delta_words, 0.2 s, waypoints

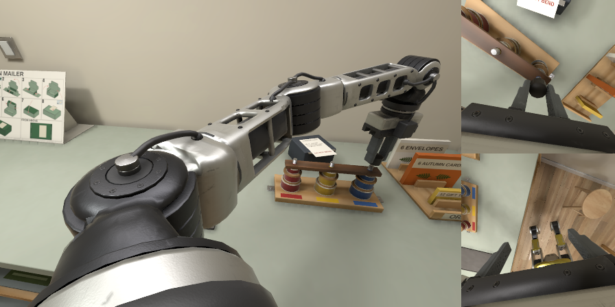R 328 70 55, 0 100 0, 36 0 -93, 110. L 379 303 458, 0 100 1, 97 0 26, 31. Base. Head 69 33. Camera 451, 0 54 84, 100 0 0

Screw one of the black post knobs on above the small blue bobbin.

R left 1 away 1 L right 0 tipaway 0 close 8 B500500500
